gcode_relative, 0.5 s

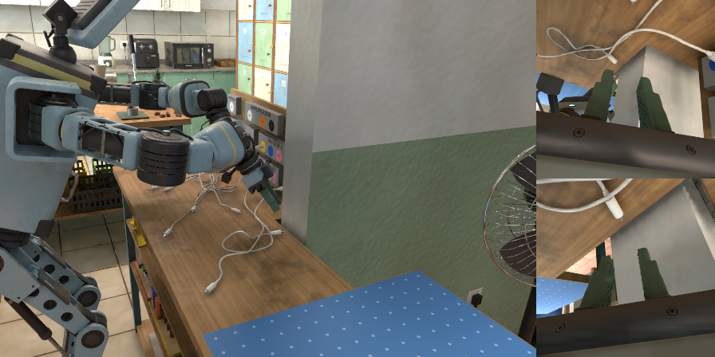R 575 -397 96, 48 -31 -82, 55 84 1, 28. L 539 -212 169, 18 -55 -82, 95 31 0, 28. Base. Camera 51 -1337 568, 44 83 -35, 89 -46 3

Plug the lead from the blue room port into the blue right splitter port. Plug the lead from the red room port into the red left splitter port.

T2 G91 G1 X-0.6 Y-1.4 Z-101.7 A0.0 B0.1 C-0.5 S27.6
